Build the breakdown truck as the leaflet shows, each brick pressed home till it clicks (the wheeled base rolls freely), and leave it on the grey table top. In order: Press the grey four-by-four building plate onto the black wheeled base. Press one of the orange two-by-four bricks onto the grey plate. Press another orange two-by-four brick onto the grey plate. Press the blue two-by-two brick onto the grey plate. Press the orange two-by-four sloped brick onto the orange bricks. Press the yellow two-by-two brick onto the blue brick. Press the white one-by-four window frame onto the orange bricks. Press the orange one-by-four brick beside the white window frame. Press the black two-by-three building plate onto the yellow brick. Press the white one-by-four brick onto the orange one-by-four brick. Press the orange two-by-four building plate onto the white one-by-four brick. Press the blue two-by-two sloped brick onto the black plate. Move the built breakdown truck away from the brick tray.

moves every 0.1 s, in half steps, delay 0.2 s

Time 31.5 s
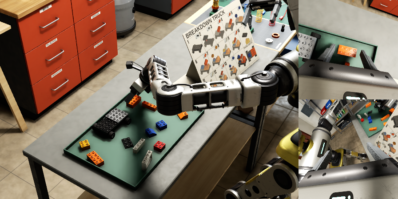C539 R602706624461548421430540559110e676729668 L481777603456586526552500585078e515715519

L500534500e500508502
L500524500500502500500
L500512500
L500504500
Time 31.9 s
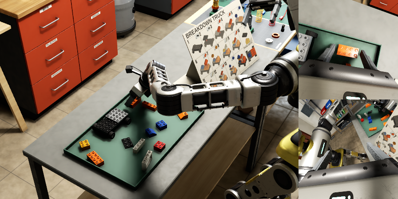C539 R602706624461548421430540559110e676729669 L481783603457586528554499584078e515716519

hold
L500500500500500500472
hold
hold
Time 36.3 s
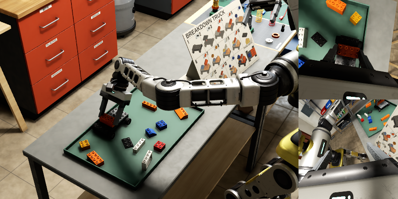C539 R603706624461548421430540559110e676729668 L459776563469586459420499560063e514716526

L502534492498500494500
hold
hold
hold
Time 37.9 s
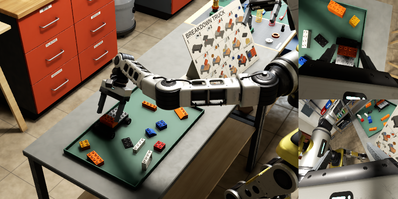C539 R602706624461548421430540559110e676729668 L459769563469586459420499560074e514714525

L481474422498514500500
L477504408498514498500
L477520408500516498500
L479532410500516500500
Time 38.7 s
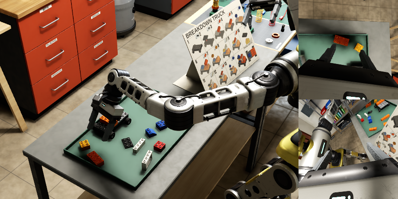C539 R602706624461548421430540559110e676729668 L451767531462586466433500574074e520712498

L492542466500506500500
L496528484
L500514496
hold
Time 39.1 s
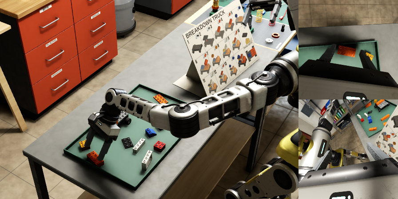C539 R602706624461548421430540559110e676729668 L449776520460586468438500578074e524713491

L500502502
hold
L500500500
hold
hold
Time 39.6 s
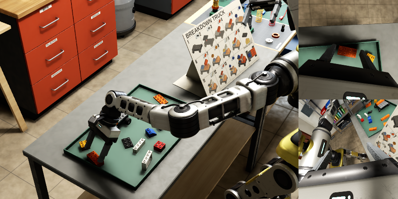C539 R602706624461548421430540559110e676729668 L449778520460586468438500578074e524714491

L498496500500500500497
L498494498
L498498500
L500504500
hold
L500502500
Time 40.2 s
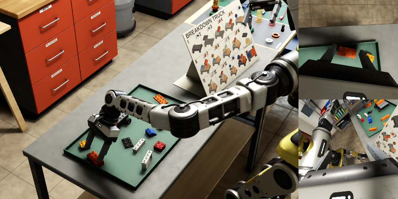C539 R602706624461548421430540559110e676729669 L449777520460586468438500578071e524713491

hold
hold
L502492502506500492500
L504484504512500484500
L506486504516500480500
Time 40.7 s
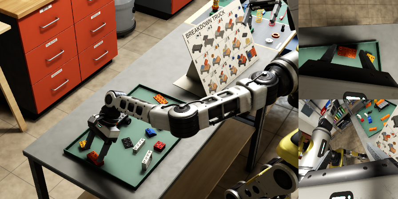C539 R602706624461548421430540559110e676729669 L449777520460586468438500578071e524714492

L506498506518500478500
L506508504516500480500
L504514504514502484500
L502514502
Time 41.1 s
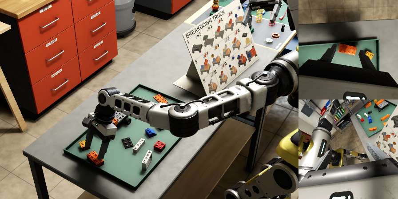C539 R602706624461548421430540559110e676729669 L450775521473594478438500578071e523713492

L500510500502500498500
hold
hold
hold
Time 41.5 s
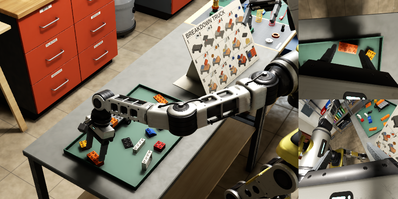C539 R602706624461548421430540559110e676729668 L450778521480597484438500579071e522713494

L500518500500498500500
L500534500
L500532500
L500522500
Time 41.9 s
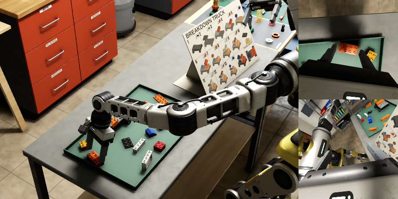C539 R602706624461548421430540559110e676729668 L450781521480597484438500578071e522714494

L502512500
hold
hold
L500498500500500500479
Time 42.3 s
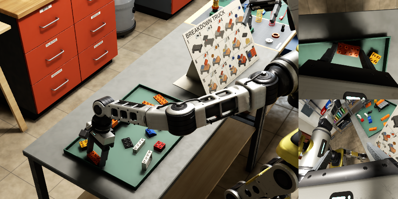C539 R602706624461548421430540559110e676729668 L450785522480597484438500578071e522715495

hold
hold
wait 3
L500478508500498500500
L502456520500496500500
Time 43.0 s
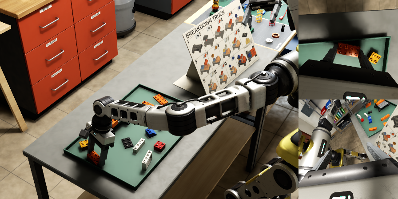C539 R602706624461548421430540559110e676729668 L450785521480597484438500578062e522715495

L505450544500490500500
L507454566500486500500
Re500500500 L507462582500484500500e479488550
L509470588500482500500e477486562
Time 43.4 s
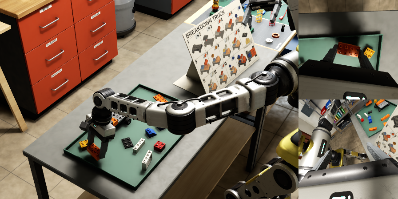C539 R602706624461548421430540559110e676729669 L451777526481597484435500576062e521714496

L509480588500480500500
L509492584500482500500
L507506568500486500500
L507518548500490500500
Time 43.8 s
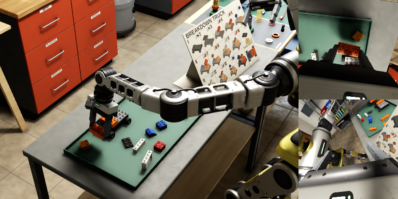C539 R602706624461548421430540559110e676729668 L453770545483597481425500566062e517711509

L502520524
L500516508500498500500
L500510500
L500506500
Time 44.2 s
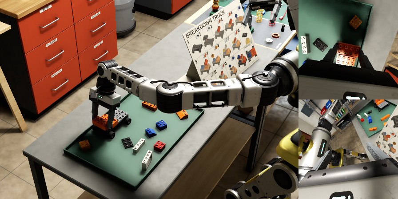C539 R602706624461548421430540559110e677729668 L454773556484597479420500560062e515712518

hold
L500502500
hold
hold
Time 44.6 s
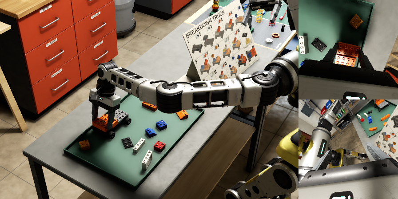C539 R602706624461548421430540559110e677729668 L454775556485597479420500559062e515713519

hold
L504502504
L508504508502500498500
L506504508
L504504506
L502504502
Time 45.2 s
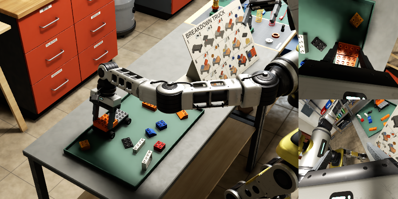C539 R602706624461548421430540559110e677729668 L455775557485597480420500560062e515713519

L500506500
L500512496
L502520496498500498500
L502528494
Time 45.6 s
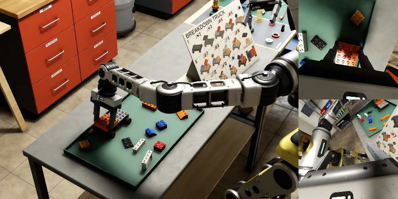C539 R602706624461548421430540559110e677729668 L455776558485597480420500559062e515713519

L504536492
hold
hold
L502532490
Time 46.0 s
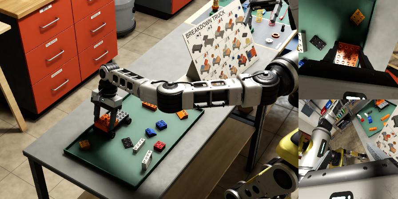C539 R603706624461548421429540559110e677729668 L455777558485597480420500560063e515714519

hold
hold
hold
hold
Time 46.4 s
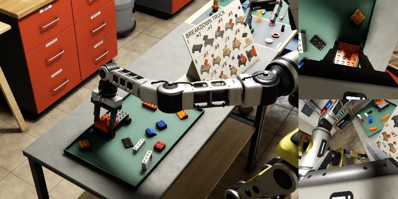C539 R603706624461548421429540559110e677729668 L455777558484597480420499560062e515714519

hold
hold
hold
hold
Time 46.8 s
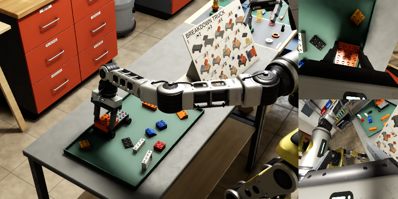C539 R603706624461548421429540559110e677729668 L455777558484597480420499560062e515714519

hold
hold
hold
hold
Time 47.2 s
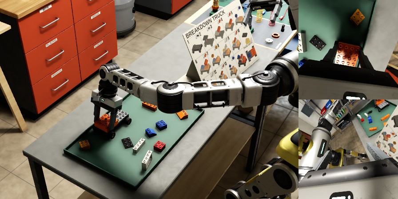C539 R603706624461548421429540559110e677729668 L455777558484597480420499560062e515714519

L502524492
L500516494
L500508496500500498500
L500502498500500498511
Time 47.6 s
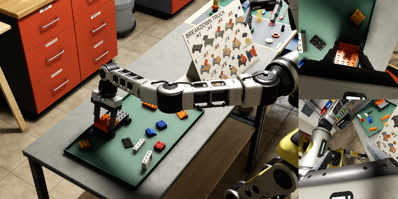C539 R603706624461548421429540559110e677729668 L455777558484597480420499560062e515714519

L500500500
hold
hold
L500496500
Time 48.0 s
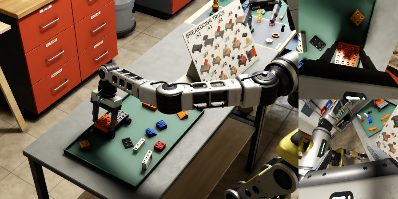C539 R602706624461548421430540559110e676729669 L455777557485597480420500560073e515714519

L500474500
L500450500
L508430500498502500500
L522424502498504502500
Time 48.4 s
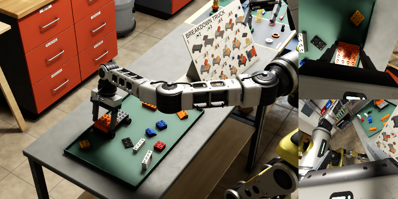C539 R602706624461548421430540559110e676729668 L455774558485597480420500560073e515713519

L552444505496510504500
L578470509492516506496
L590494511490518506500
L592510513492518506489
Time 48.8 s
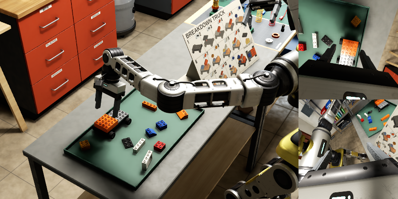C539 R602706624461548421430540559110e676729668 L461760558483596479422500563073e516709513

L592522513492518506500
L592530513492518506491e506502486
L590536511492518508500e502504492
L588538513492518508495e500504500
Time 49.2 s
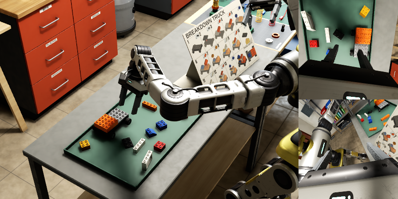C539 R602706624462548421430540559110e676729668 L481761561474593476432500573059e517710506

L584542511494516506500
L576544511496516506500
L556546509496512504500
L536542506496508502500
